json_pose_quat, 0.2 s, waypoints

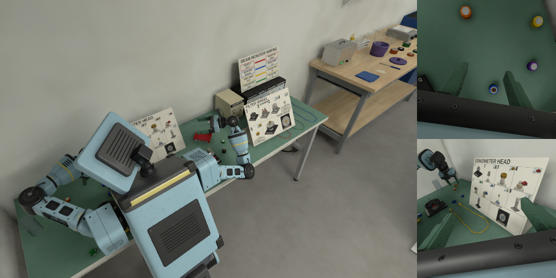R 360 -440 268, 60 78 -19, 79 -61 -1, 110. L 522 234 113, 21 28 -94, 80 -60 0, 60. Base. Camera -610 209 1236, 59 -44 -68, -60 -80 -1
{"right": {"position": [0.360, -0.440, 0.268], "rotation": [0.282, -0.695, -0.338, -0.569], "gripper": 0.110}, "left": {"position": [0.522, 0.234, 0.113], "rotation": [0.079, -0.881, -0.438, -0.160], "gripper": 0.060}, "base": [0.000, 0.000, 0.000]}

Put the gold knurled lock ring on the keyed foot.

{"right": {"position": [0.360, -0.439, 0.269]}, "left": {"position": [0.537, 0.282, 0.108], "rotation": [0.067, -0.865, -0.483, -0.123]}}
